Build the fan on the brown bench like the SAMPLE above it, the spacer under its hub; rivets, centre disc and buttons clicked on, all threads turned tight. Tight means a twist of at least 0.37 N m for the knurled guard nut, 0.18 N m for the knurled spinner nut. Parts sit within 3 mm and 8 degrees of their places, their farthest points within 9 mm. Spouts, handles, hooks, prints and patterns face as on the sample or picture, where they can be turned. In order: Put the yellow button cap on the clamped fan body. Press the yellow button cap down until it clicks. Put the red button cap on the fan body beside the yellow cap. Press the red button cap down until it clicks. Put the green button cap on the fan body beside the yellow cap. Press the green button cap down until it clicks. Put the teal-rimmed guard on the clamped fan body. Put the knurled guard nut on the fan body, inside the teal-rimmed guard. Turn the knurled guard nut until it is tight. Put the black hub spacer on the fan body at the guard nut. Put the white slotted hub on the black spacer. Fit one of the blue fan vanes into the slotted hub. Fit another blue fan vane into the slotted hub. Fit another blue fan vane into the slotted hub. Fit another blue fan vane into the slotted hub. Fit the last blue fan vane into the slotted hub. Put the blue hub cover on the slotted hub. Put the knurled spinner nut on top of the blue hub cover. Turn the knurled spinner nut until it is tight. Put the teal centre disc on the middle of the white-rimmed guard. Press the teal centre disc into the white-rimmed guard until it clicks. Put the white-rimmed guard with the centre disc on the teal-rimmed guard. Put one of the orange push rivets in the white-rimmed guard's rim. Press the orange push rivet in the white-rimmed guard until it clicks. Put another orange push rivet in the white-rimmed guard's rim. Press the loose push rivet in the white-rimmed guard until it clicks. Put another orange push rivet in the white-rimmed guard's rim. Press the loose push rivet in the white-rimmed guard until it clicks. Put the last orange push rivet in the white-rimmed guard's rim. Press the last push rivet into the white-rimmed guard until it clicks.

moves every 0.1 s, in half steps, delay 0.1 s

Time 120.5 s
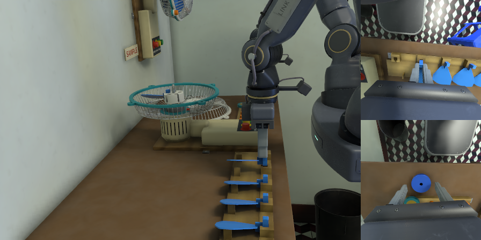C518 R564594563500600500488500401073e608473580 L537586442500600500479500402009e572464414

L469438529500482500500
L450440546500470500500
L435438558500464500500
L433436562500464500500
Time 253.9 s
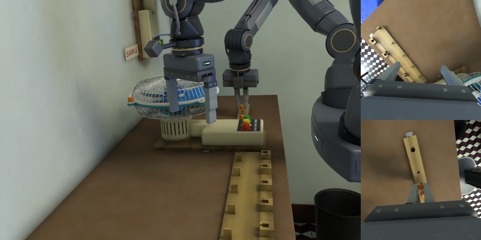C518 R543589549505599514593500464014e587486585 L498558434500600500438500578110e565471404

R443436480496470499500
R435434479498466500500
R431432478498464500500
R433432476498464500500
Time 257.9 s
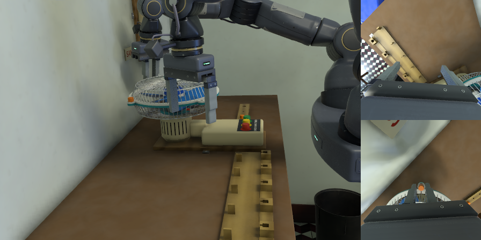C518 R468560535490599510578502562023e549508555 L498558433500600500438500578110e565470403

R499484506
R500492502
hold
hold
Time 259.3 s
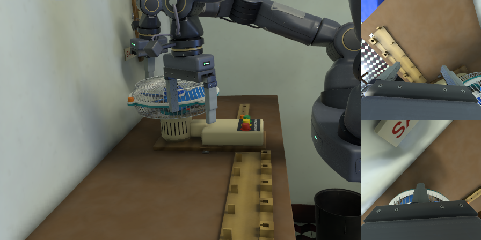C518 R468558536490599510578502562000e548508554 L498558433500600500438500578110e565470403

hold
hold
R502510500
R502520500500500498500
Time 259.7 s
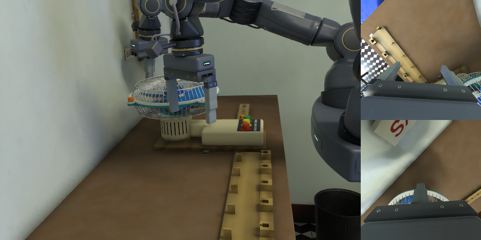C518 R468558536490599510578502562000e548508554 L498558433500600500438500578110e565470403

R502528500
R502534500
R502540500
R502544502
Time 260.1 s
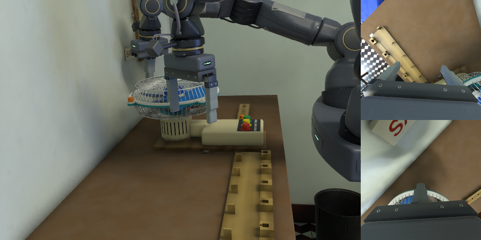C518 R468559536489599510578502562000e548509554 L498558433500600500438500578110e564470404

R502548502
R502548502501498494500e493528507
R502538500
R502526500501500496500
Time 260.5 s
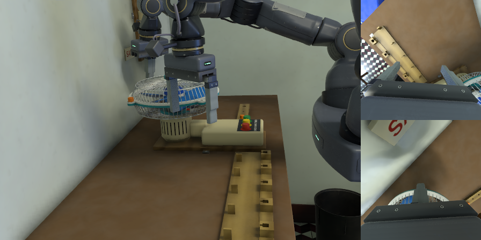C518 R468559536489599510578502562000e548509554 L498558433500600500438500578110e564471404

R502514500500500500500
R502504500
R502502500
hold
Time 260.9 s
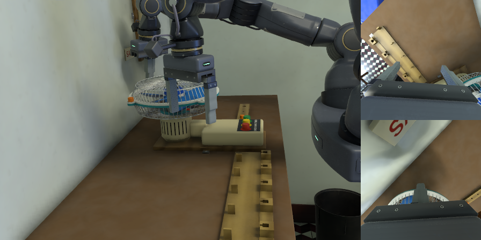C518 R468559536491599510578501562000e548509554 L498559434500600500438500578110e564471404

hold
hold
R502484500
R506466499500500500528
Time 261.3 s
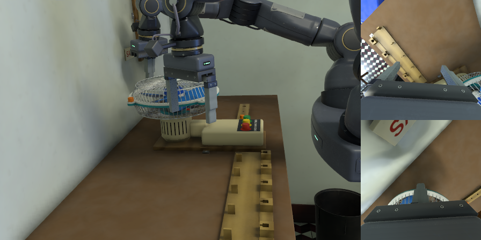C518 R468558536491599510578501562000e548509553 L498558434500600500438500578110e565470403

R527448498
R547442496498500500500
R566436495496500497500
R580436495495500495500e545456544
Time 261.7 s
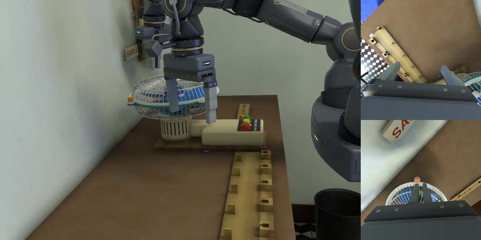C518 R475547535491599509578501562016e551503556 L498558433500600500438500578110e565470403

R592454497495500495500e553460556
R597478500495500495500e561464561
R597514502495500495500e561474561
R590546505497500495500e555486558
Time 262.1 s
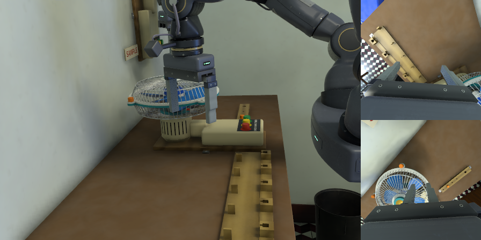C518 R494540535494600506578501562028e564493568 L498558433500600500438500578110e565471403

R584564508497500495500
R580570507
R580572507496500497500
R580574507496500497500
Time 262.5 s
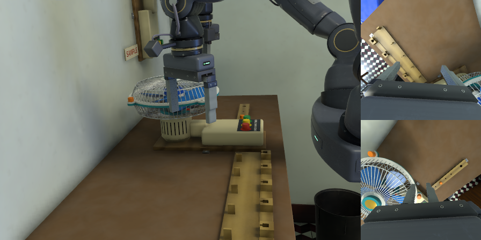C518 R514556537496600504578501562028e579490582 L498558434500600500438500578110e565471403

R578574509497500495500e537506535
R574576508497500495500e529510533
R568578507496500497500e524512528
R565582509496500497500e518516525
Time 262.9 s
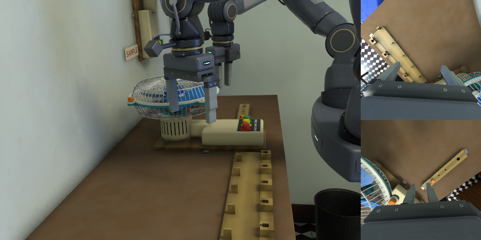C518 R528571538498600502578500562028e585490587 L498558434500600500438500578110e565471403

R558582508e508520522
R548576506498500498500e499524518
R534556504
R522536504
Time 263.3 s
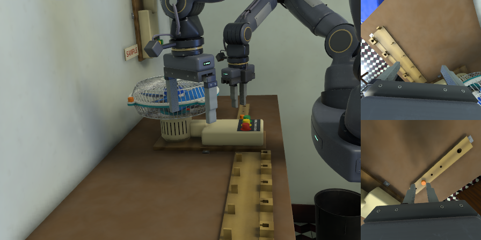C518 R540588540500600500578500562028e587494592 L498558434500600500438500578110e565471404

R510518502
hold
hold
hold
R502510500
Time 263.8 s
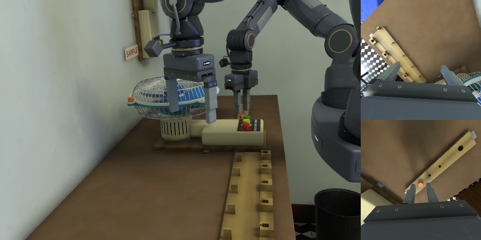C518 R542592540500600500578500562028e586496593 L498558434500600500438500578110e565471404

R502520498
R500522498
R500518498
R502510498
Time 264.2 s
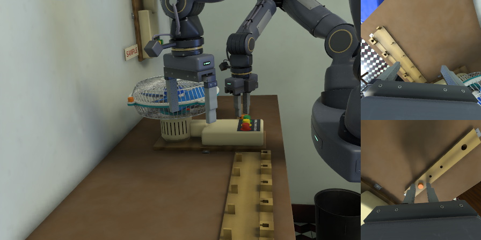C518 R541596540500600500578500562028e584499593 L498558434500600500438500578110e565471403

hold
hold
R500498500500500500482
hold
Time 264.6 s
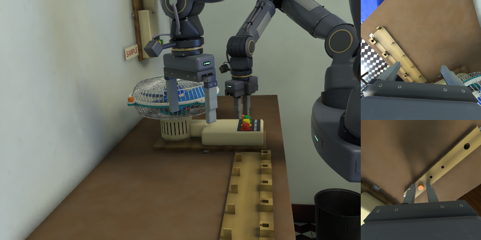C518 R542597540500600500578500562028e583499593 L498558434500600500438500578110e565471403

hold
hold
hold
hold
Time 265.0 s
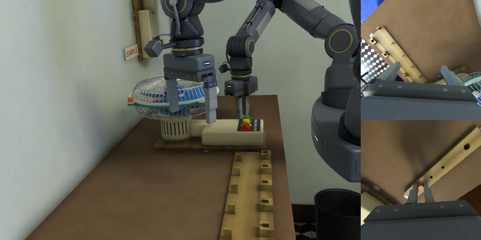C518 R541597540500600500578500562014e583499593 L498558434500600500438500578110e565471403

R502500500
hold
R502500500500500502496
R502500500500500502505
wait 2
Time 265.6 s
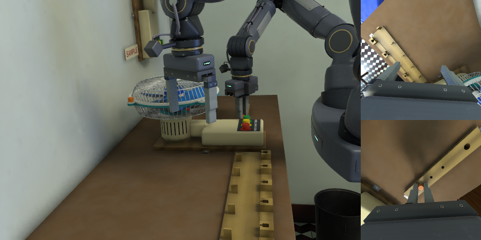C518 R541597540499600500578500562014e584499593 L498558434500600500438500578110e565471403

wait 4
R502484500
R500466498
R500452490
R496446477e504480489
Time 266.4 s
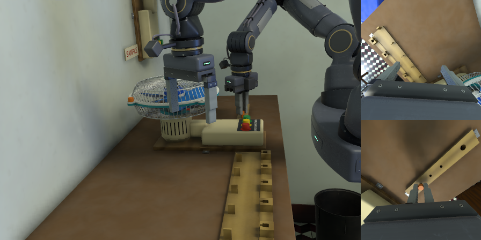C518 R541592540499600500578500562014e585496593 L498558434500600500438500578110e565471403

R488444453e483486479
R483446434e465488468
R480444424500500498500e458490460
R479442419498500498500
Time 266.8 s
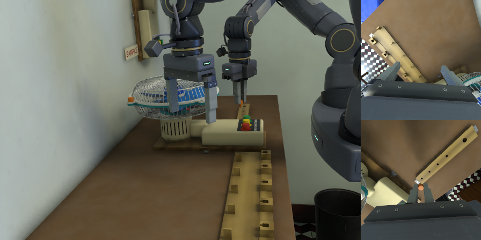C518 R538580528499600501578500562014e583492588 L498558434500600500438500578110e565471404

R477444419
R473446418
R469450418
R467454419
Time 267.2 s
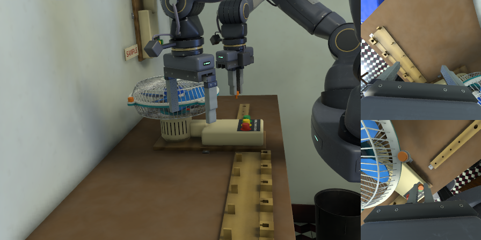C518 R532567510501600500578500562014e573490577 L498558434500600500438500578110e565471404

R461456418e448510438
R457462422
R446468422
R439474429
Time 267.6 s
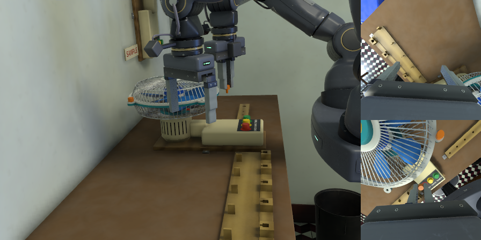C518 R521558490501600500578499562014e559492558 L498558433500600500438500578110e565471404

R435482438498500502500
R436488449
R451494465
R469496479
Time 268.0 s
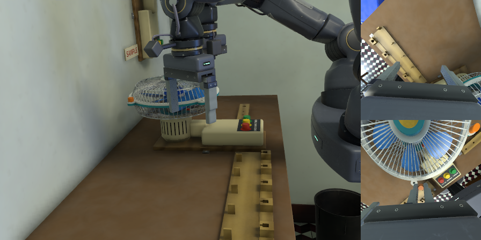C518 R508555478501600499578500562014e552497543 L498558433500600500438500578110e565471404

R485498491
hold
hold
R502498502
hold
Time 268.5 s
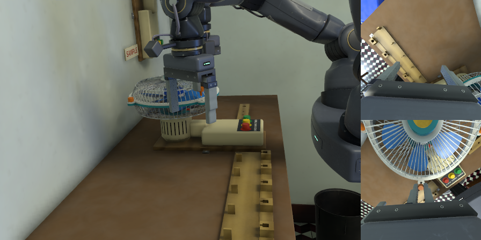C518 R505555477500600499578500562014e551497541 L498558433500600500438500578110e565471404

R504506501
R504514501502500500500
R504518501
R504516501e493512503
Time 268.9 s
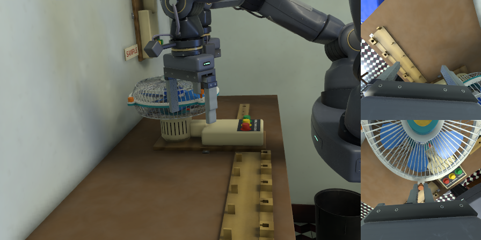C518 R506557477500600500578500562014e551498541 L498558433500600500438500578110e565471403

R502512502
R502508502
R504506503
R504506503
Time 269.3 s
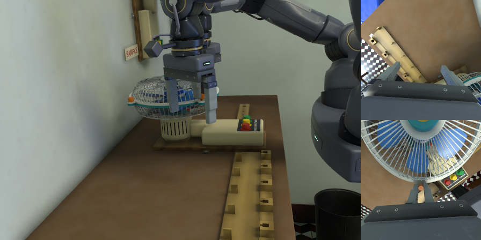C518 R506560477500600500578500562014e550499541 L498558433500600500438500578110e565471403

hold
R502500500
hold
hold
R502498500500500500510
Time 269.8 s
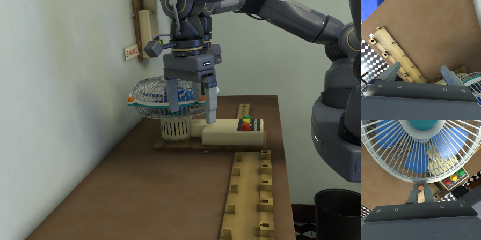C518 R506561477500600500578500562014e550500541 L498558433500600500438500578110e565471403

R502498502500500500509
hold
hold
hold
R502488500
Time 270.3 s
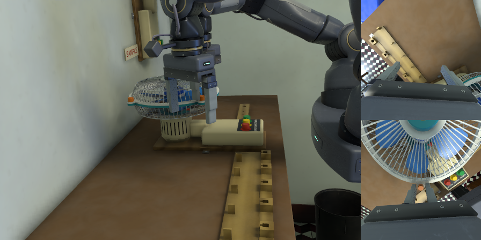C518 R506561477500600500578500562023e550500541 L498558433500600500438500578110e565471403

R504480501
R504484501
hold
hold
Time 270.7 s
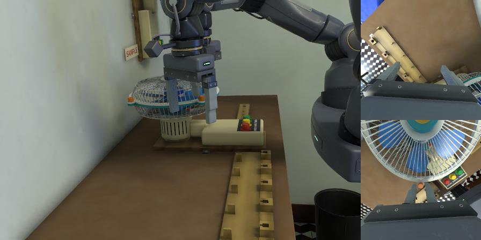C518 R506558477500600500578500562023e550499541 L498558433500600500438500578110e565471403

R502498500500500502477
hold
hold
hold
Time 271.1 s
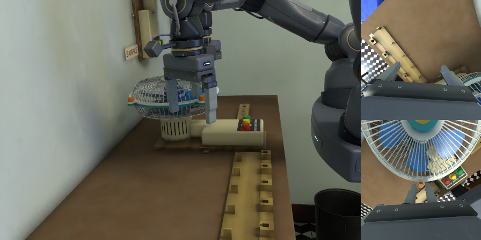C518 R506558477500600500578500562023e551498541 L498558433500600500438500578110e565471403

hold
hold
hold
R504502503
